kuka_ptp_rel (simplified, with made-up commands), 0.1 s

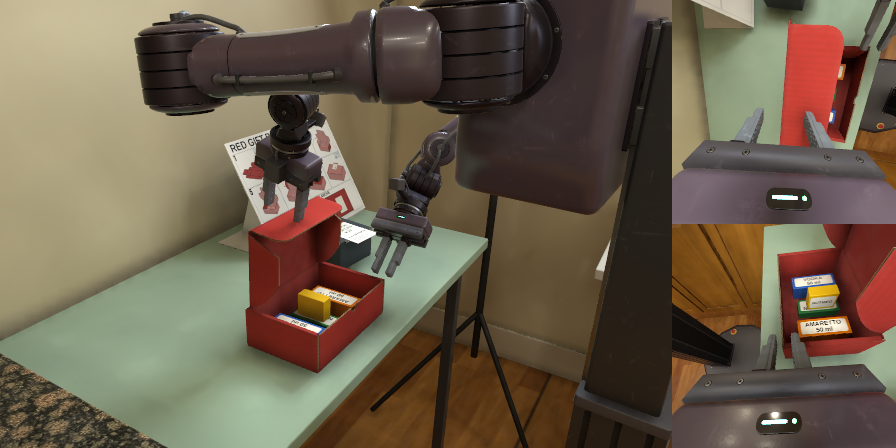R joints 62 63 -109 100 -24 25 30, 365 -142 101, -5 76 -64, 100 6 0, 20. L joints 84 23 -92 99 -73 -18 74, 495 3 245, 25 -16 -95, -97 -5 -25, 58. Torso joints 848. Base. Camera -161 763 632, 53 -75 -39, -81 -58 1

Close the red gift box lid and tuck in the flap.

R: PTP_REL {A1 -0.09, A2 0.07, A3 -0.03, A4 0.11, A5 0.08, A6 -0.08, A7 -0.06}
